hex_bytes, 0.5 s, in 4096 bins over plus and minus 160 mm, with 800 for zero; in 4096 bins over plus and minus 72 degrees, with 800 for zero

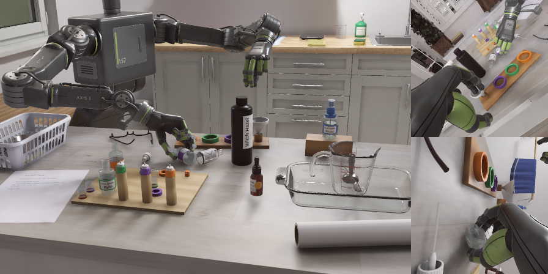R -81 488 1291, 43 71 -55, 79 0 61, 38, tips 15 20 124, 23 73 125, 6 72 125, -10 40 66, -21 39 59. L 142 346 1540, -8 98 -19, 37 21 91, 46, tips 15 -16 124, 24 -77 125, 6 -77 125, -10 -41 66, -21 -39 60. Base. Camera 512, -1 32 95, 100 3 0

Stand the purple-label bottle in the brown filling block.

7B48007B67F98027FCCD68078A17DE7FB7BC7F58007AC7E78017FF7E580080080080080080080080080086A800800800800800800800800800800800800800800800800800800
